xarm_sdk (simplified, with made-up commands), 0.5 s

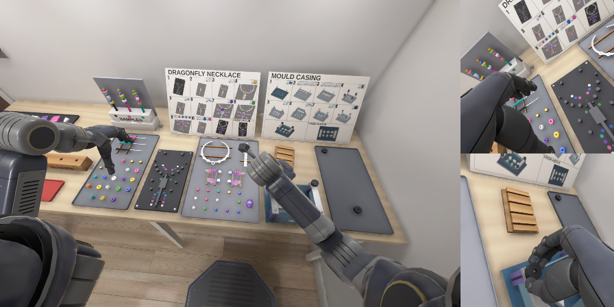R 441 -120 85, 0 1 -100, 70 -72 -1, 19, tips 14 30 124, 23 63 125, 6 64 125, -11 43 56, -22 42 51. L 404 370 229, 0 0 -100, -100 0 0, 96, tips 15 12 123, 21 -106 124, 4 -106 125, -13 -107 122, -28 -104 102. Base. Camera 107 9 664, 60 5 -80, 9 -100 0
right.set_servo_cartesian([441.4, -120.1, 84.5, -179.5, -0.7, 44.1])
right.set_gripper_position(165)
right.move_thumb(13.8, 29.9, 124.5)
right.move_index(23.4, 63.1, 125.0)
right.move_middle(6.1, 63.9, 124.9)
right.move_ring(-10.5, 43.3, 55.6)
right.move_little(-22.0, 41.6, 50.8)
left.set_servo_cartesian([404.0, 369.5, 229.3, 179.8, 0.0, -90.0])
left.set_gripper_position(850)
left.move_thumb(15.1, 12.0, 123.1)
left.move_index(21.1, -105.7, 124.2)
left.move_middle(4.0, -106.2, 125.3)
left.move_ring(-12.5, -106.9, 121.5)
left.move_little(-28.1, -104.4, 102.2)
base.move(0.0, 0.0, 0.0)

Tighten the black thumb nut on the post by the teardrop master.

right.set_servo_cartesian([441.6, -120.2, 84.9, -179.5, 0.0, 40.9])
right.set_gripper_position(248)
right.move_thumb(14.1, 25.2, 124.8)
right.move_index(23.6, 67.5, 125.2)
right.move_middle(6.1, 68.6, 125.3)
right.move_ring(-10.8, 43.6, 55.3)
right.move_little(-21.5, 41.6, 50.8)
left.set_servo_cartesian([403.5, 369.1, 229.7, 179.8, -0.1, -90.0])
base.move(-0.1, 0.0, 0.0)
